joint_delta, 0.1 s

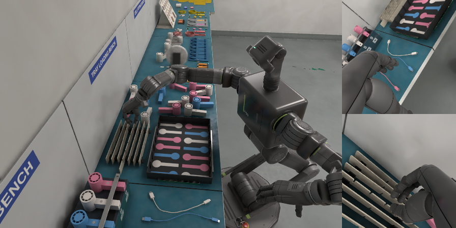R joints 95 31 -71 80 53 -91 60, 647 -184 948, -4 1 -100, 96 -29 -4, 6, tips 15 36 125, 24 58 126, 6 57 125, -10 40 66, -21 39 60. L joints 114 107 -70 112 125 -95 -36, 277 441 1029, 0 0 -100, -62 78 0, 96, tips 15 12 123, 21 -106 124, 4 -106 125, -13 -107 122, -28 -104 102. Torso joints 196. Base. Camera 727 725 1736, -23 -74 -64, -96 29 0

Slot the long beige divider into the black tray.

R448479483449449546534499t500500499i500500500m500500500r500500500l500500500 B500500500
